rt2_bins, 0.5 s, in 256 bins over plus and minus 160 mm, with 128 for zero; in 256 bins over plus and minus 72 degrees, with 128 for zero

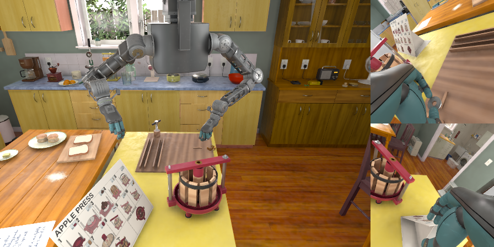R 391 -398 1202, 1 1 -100, 94 34 1, 36, tips 15 22 124, 24 72 126, 6 72 125, -10 40 66. L 235 96 999, 0 0 -100, -50 87 0, 11, tips 18 -28 107, 18 -64 108, 6 -45 64, -10 -41 58. Base. Camera 1344 -370 1692, -86 26 -44, 29 96 0

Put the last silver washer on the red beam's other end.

0 128 128 128 128 128 128 160 128 128 128 128 128 128 128 128 128 128 128 128 128 128 128 128 128 128 255 128 128 128 128 128 128 128 128 128 128 128 128 128 128 99
